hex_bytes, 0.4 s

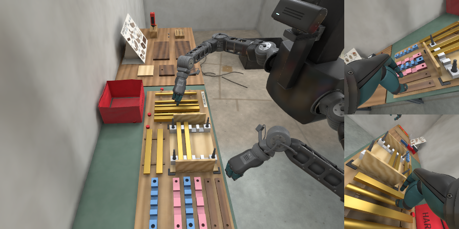R 24 793 904, -18 98 -2, -19 -6 -98, 16, tips 15 26 124, 15 69 125, 6 44 74, -10 40 66. L 230 727 406, 0 100 0, 96 0 28, 12, tips 15 -28 124, 15 -66 125, 6 -44 74, -10 -40 66. Base. Camera 1698, -1 70 71, 100 1 0

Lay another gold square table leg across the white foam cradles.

7CD6859D079F80D5AAD49800800800800800800800800800800800800800800800800800800E03800800800800800800800800800800800800800800800
